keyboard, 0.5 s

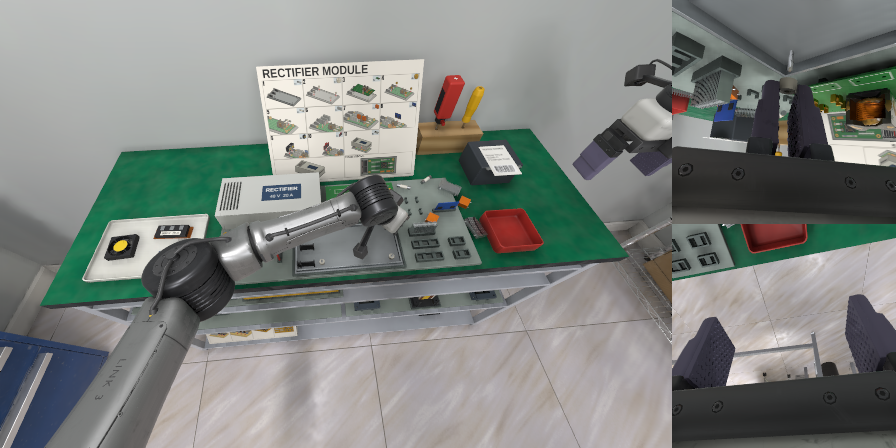R 463 306 317, 0 100 0, 100 0 9, 94. L 133 526 363, 37 85 37, -71 0 71, 12. Camera 587, 0 84 55, 100 0 0

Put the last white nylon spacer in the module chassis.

L> d1 f9 x12
